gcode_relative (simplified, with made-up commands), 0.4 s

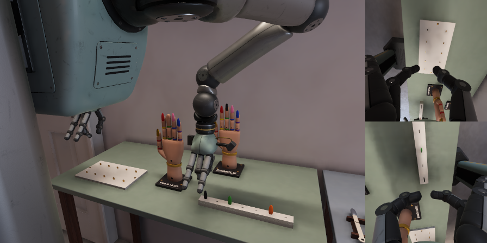R 363 -159 99, -9 0 -100, -100 0 9, 16, tips 0 -18 129, 23 100 131, 0 16 130, -23 101 130. L 366 299 203, 0 0 -100, 100 -1 0, 27, tips 0 23 145, 23 -101 131, 0 -21 147, -23 -100 131. Base. Camera -251 -394 473, 86 43 -27, 43 -90 -5

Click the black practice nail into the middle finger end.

T1 G91 G1 X-1.4 Y-1.7 Z-27.8
T2 G91 G1 X0.0 Y0.0 Z0.0 A0.0 B0.0 C0.0 S26.7
